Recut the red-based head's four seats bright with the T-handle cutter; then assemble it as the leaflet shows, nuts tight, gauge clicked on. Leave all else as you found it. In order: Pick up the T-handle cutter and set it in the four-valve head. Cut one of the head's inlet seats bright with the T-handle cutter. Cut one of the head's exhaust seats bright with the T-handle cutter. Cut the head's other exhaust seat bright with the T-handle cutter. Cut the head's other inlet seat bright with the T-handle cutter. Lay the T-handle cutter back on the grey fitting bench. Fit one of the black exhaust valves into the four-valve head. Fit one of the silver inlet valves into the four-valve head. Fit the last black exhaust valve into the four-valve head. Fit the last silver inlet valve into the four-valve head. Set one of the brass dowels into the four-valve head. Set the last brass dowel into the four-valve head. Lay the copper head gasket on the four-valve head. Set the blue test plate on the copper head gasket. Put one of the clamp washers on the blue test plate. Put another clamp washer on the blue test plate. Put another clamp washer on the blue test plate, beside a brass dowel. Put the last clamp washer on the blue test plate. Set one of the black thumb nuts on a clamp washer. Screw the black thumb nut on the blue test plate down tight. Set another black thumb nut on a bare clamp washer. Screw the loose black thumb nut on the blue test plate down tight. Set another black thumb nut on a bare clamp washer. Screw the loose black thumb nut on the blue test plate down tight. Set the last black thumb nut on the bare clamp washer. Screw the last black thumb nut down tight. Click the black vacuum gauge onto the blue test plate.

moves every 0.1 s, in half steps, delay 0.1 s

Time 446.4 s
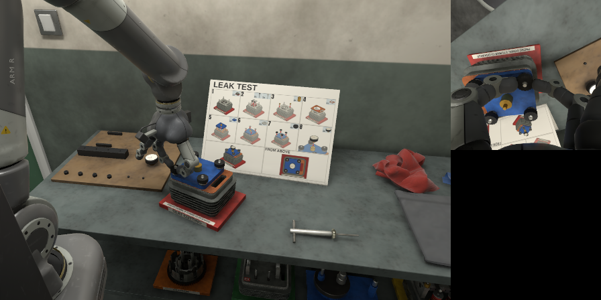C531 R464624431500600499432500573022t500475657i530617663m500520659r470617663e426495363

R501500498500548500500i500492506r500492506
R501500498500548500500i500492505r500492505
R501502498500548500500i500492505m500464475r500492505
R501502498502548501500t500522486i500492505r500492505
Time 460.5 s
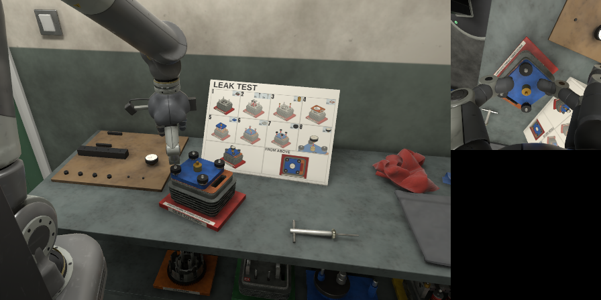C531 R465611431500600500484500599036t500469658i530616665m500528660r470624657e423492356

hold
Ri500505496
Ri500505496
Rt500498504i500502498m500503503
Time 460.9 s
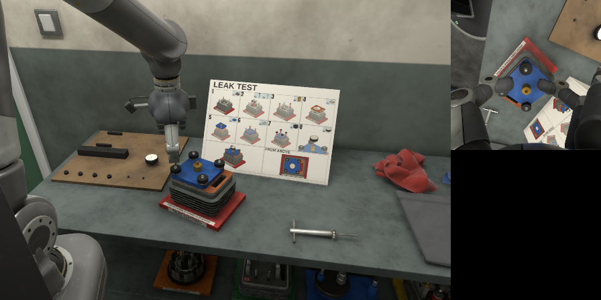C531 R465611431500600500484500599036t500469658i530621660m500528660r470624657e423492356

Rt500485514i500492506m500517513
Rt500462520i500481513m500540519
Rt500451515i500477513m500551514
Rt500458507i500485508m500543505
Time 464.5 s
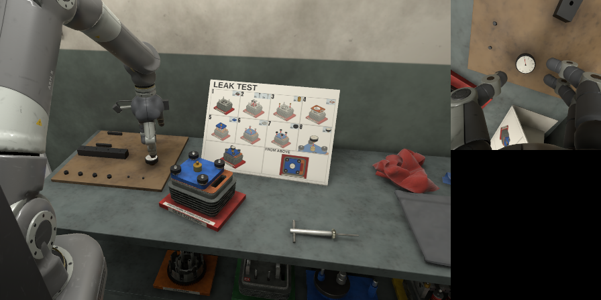C531 R439634481500600500483500599064t500455676i530542678m500542678r470625657e420513399

R500552500
R500546500
R500530500
R501514498
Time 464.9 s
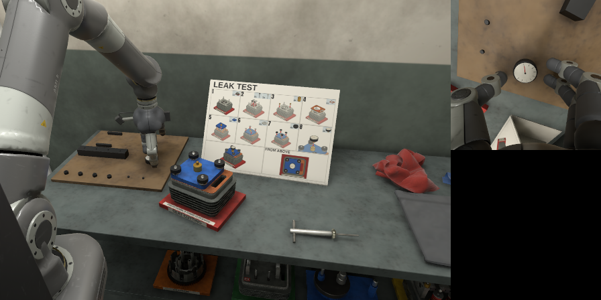C531 R439645481500600500483500599064t500455676i530542678m500542678r470625657e421517404

hold
R500500500
hold
Rt500504500i500496500m500496500
Rt500505500i500495500m500495500
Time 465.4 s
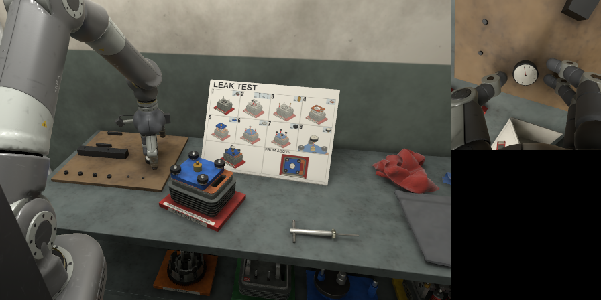C531 R439645481500600500483500599063t500455676i530542678m500542678r470625657e421517404

Ri500495500
Rt500505500i500495500m500495500
Rt500505500i500495500m500495500
Rt500505500i500495500m500495500
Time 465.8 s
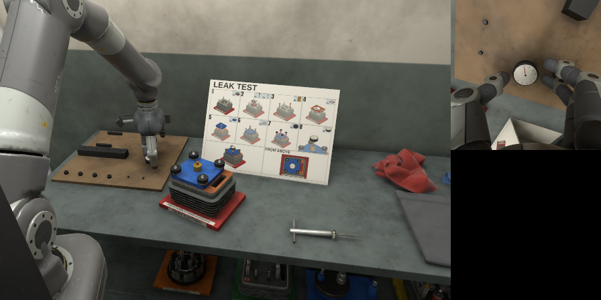C531 R439645481500600500483500599053t500460676i530537678m500537678r470625657e421517404

Rt500505500i500495500m500495500
Rt500505500i500495500m500495500
Rt500505500i500495500m500495500
Rt500505500i500495500m500495500
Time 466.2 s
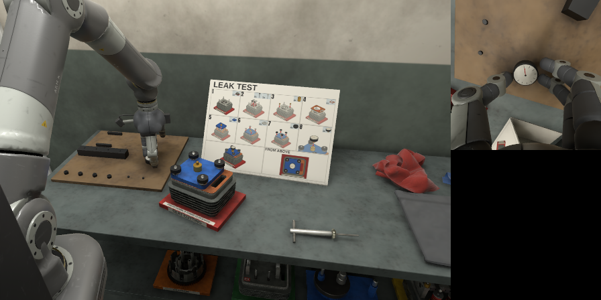C531 R439645481500600500483500599040t500466676i530530678m500530678r470625657e421517404

Rt500505500i500495500m500495500
Rt500499500i500495500m500500501
Rt500499500i500495500m500501500
Ri500495500
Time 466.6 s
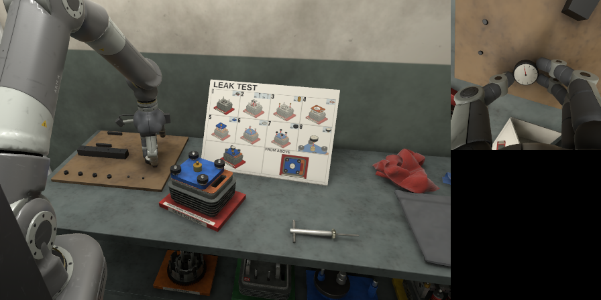C531 R439645481500600500483500599039t500467676i530524678m500529679r470625657e421517404

Ri500495500
Rt500504499i500498499m500496499r500499501
Rt500509498i500495498m500492498r500495504
Rt500510498m500492498r500493506
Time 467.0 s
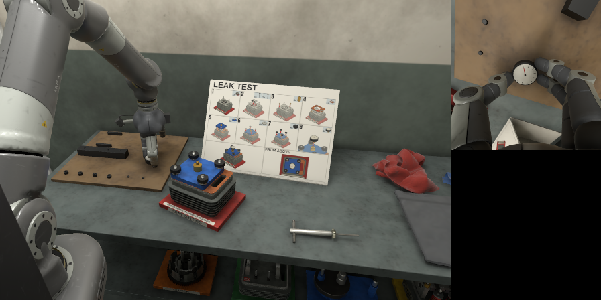C531 R439645481500600500483500599036t500468676i530522678m500527678r470624658e421517404

R500498500t500510497i500494498m500493498r500493506
R500486500t500511497i500492498m500491498r500492506
R503470497t500512496i500491497m500490497r500492506
R517448483r500492506
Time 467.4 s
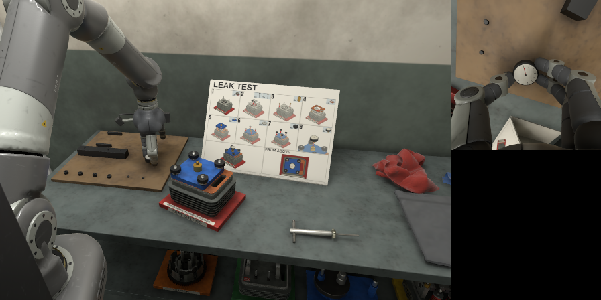C531 R439642481500600500483500599034t500469675i530522678m500527678r470614666e421516402

R534432464t500514496i500489496m500488497r500492505
R553426444t500516495i500488496m500486496r500492505
R566430427t500518494i500486495m500485495r500494504
R575436420m500485495r500493504
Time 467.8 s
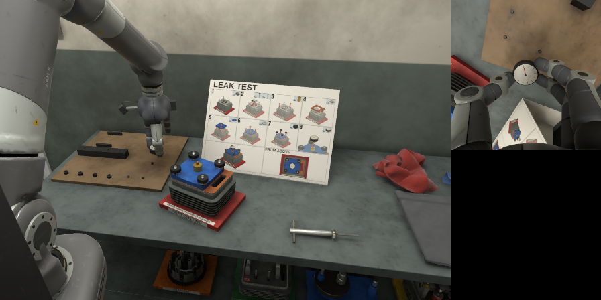C531 R448629472500600501483499599033t500470675i530522678m500527678r470606671e423509393

R576440418r500495503
R576440418t500518494r500498501
R577440416r500498501
R577444416
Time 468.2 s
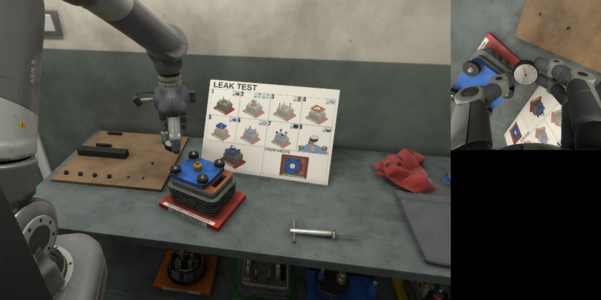C531 R466614452500600501483499599033t500470675i530522678m500526678r470601674e427498373

R572446421
R563456435
R549470448
R530494469
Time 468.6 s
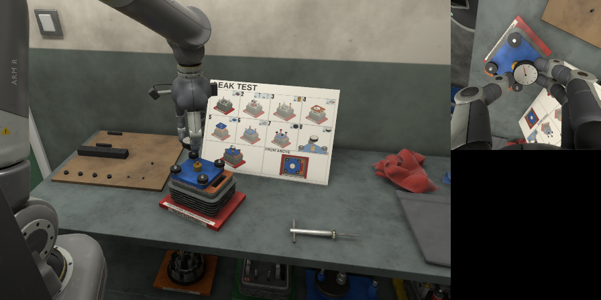C531 R480604437499600501483499599033t500470675i530522678m500526678r470600675e428495363

R515510484
R504512495
R500504500498500499500
hold
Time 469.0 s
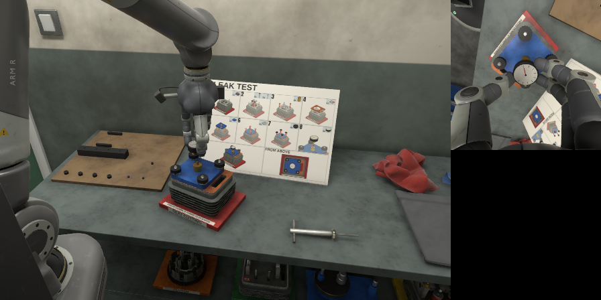C531 R482606435499600500483500599033t500470675i530522678m500526678r470600675e429495363

hold
R502512501t500522492i500483494m500481494
R502522501t500534485i500474488m500472489
R502526501t500537483i500471487m500470488
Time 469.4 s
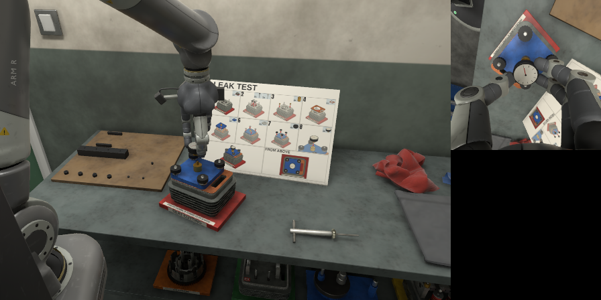C531 R482608435500600500483500599032t500470675i530521677m500526678r470600675e429495365

R500522500m500469488r500499500
R500518500
R500516500r500499500
R500514500r500497501
